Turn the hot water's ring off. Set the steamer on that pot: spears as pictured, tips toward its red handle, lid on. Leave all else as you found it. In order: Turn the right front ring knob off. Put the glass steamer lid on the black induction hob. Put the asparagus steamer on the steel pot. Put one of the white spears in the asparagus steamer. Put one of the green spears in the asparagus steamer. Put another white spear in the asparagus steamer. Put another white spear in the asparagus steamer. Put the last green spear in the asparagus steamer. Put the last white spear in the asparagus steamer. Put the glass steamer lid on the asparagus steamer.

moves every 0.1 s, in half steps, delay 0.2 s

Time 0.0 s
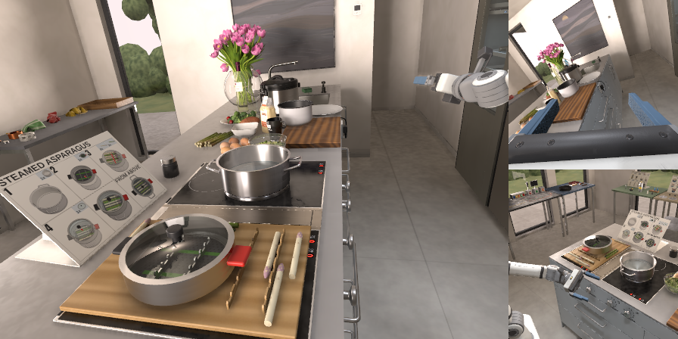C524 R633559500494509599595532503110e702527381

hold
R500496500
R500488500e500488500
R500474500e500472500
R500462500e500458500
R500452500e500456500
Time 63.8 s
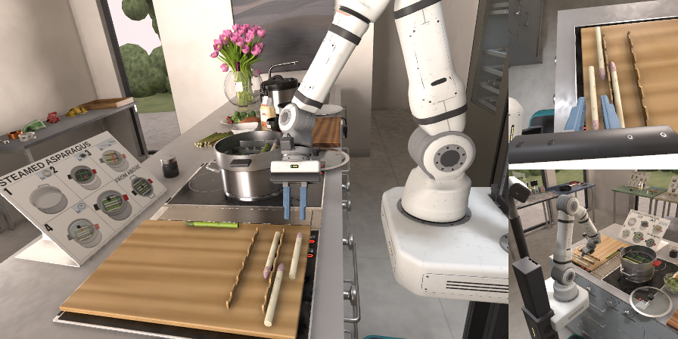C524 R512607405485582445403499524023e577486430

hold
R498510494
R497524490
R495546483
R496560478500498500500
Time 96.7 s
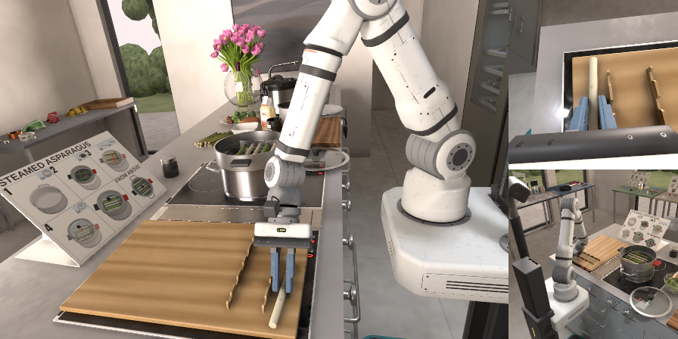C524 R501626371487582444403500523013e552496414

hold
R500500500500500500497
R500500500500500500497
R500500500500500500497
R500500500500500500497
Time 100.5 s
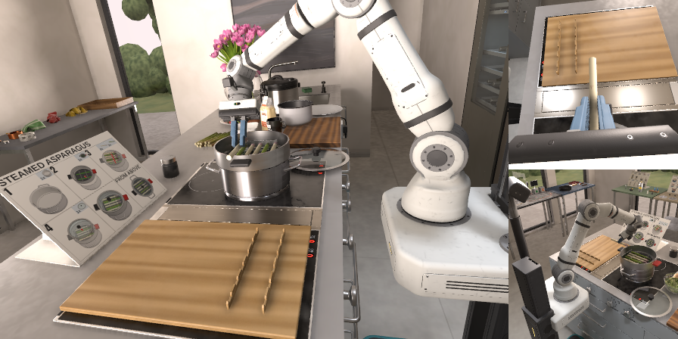C524 R480580468487582444403500522012e559496454

R474510612501500502497
R475516604501500502497
R480518588500500500497
R484514564500500500497
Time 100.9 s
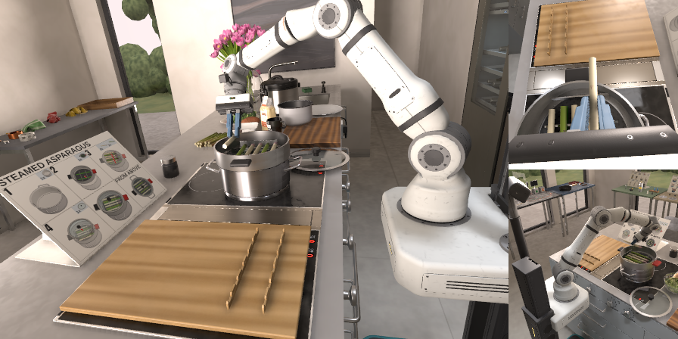C524 R476580492487582444402500522012e551506468

R488510540500500500497
R494504518502500501497
R500502506502500499497
R502498499500500500497
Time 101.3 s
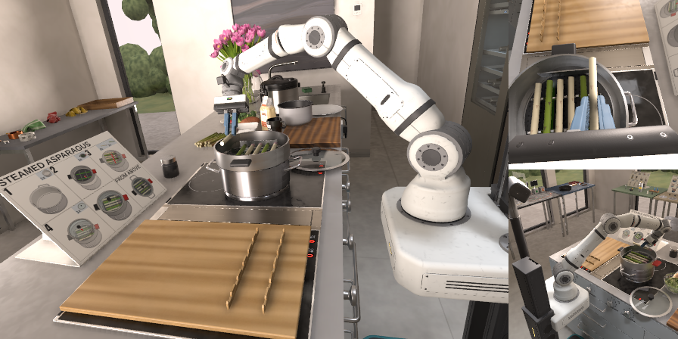C524 R472583506488581443402500522012e546516477

R502500499500500500497
R500502500500500500497
R500510500500500500497
R501522502500500500497
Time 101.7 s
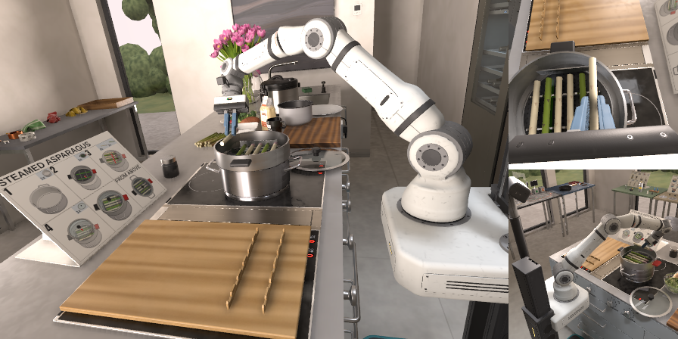C524 R472584507488582444402500522012e546516478

R503540503500500500497
R503552505500500500497
R503552503500500500497
R501542502500500500497
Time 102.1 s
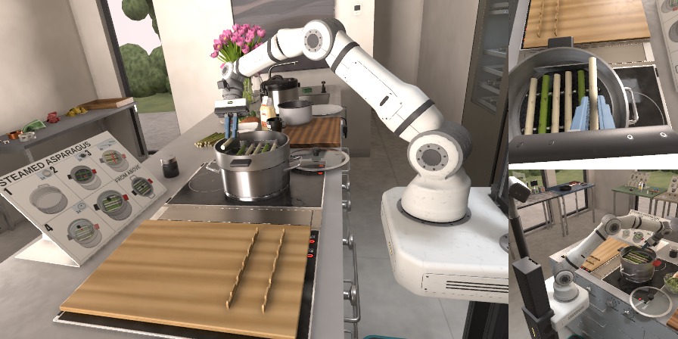C524 R472588507488582444402500522012e545518478

R500532500500500500497
R500526500500500500505
R502516499
hold
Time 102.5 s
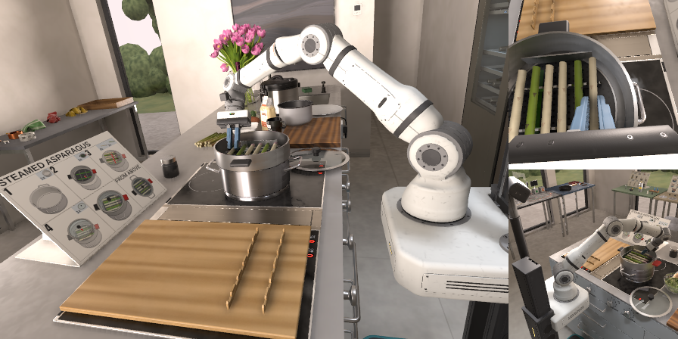C524 R472597508488582444402500522012e543520480

hold
hold
hold
R500486500
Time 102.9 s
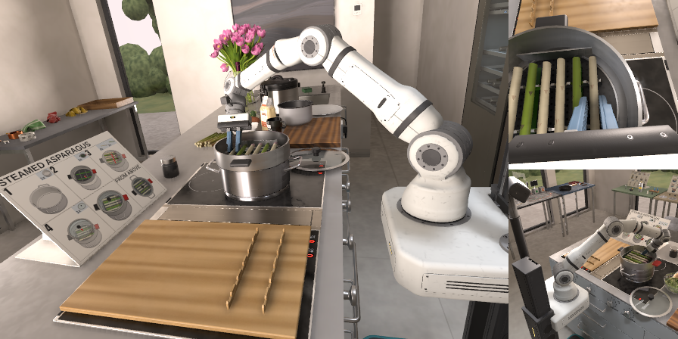C524 R473599508488582444402500522017e543521480

R500470500
R502456499501502502500
R509450502499508504507
R522452507498522509500
